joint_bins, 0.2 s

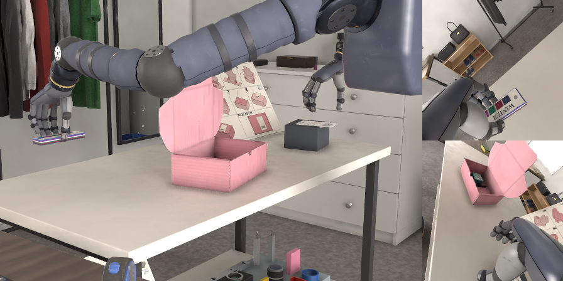R joints 46 62 -53 112 89 -61 -31, 465 -212 151, 0 0 -100, 36 93 0, 67, tips 15 6 125, 21 88 126, 4 88 125, -12 88 122, -28 90 109. L joints 41 57 -29 68 59 -58 4, 620 533 134, 0 0 -100, -99 -13 0, 31, tips 16 -22 124, 21 -68 125, 4 -69 125, -12 -67 122, -28 -66 109. Torso joints 720. Base. Camera -729 1080 413, 79 -58 -21, -59 -80 0

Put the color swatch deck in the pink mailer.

128 128 128 128 128 128 128 178 128 128 128 128 128 128 128 128 128 128 128 128 128 128 128 128 128 128 129 128 128 129 44 128 128 128 128 128 128 128 128 128 128 128 128 128 128 128 128 128 128 128
